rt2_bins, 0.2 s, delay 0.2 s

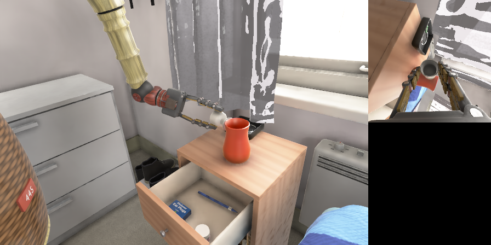R 662 259 686, 76 -58 -28, 40 9 91, 51. Camera 427 -353 1011, 19 87 -46, 96 -25 -9

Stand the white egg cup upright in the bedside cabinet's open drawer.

0 109 118 129 152 120 114 174
